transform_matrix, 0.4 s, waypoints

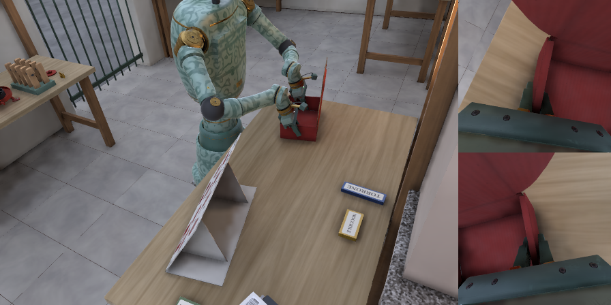R 520 -160 42, 39 16 -91, 22 -97 -8, 16. L 475 69 25, 36 9 -93, 21 -98 -1, 9. Base. Camera 924 -1325 978, -43 64 -64, 87 48 -10
right matrix: 0.894 0.223 0.388 0.520 0.171 -0.972 0.163 -0.160 0.413 -0.079 -0.907 0.042; gripper: 0.016
left matrix: 0.912 0.206 0.356 0.475 0.186 -0.979 0.089 0.069 0.367 -0.015 -0.930 0.025; gripper: 0.009
base: 0.000 0.000 0.000

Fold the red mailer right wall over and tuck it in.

right matrix: 0.893 0.187 0.409 0.523 0.168 -0.982 0.081 -0.160 0.417 -0.004 -0.909 0.044; gripper: 0.007
left matrix: 0.913 0.189 0.362 0.474 0.162 -0.981 0.103 0.069 0.375 -0.035 -0.926 0.010; gripper: 0.000
